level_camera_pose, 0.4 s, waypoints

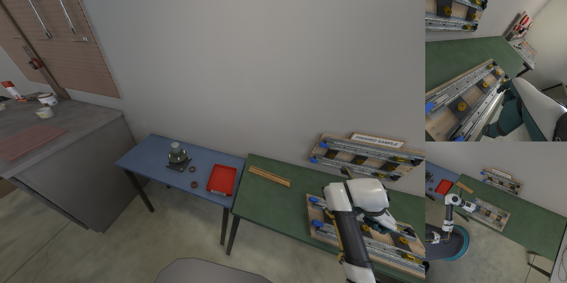R 528 553 212, 0 100 0, 99 0 -12, 55, tips 15 -1 124, 15 94 125, 6 43 74, -9 40 65, -21 39 59. Base. Camera 698, 0 64 77, 100 0 0
R632638303500600500599500488055t500500500i500500500m500500500r500500500l500500500 B500500500

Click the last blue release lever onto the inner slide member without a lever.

done
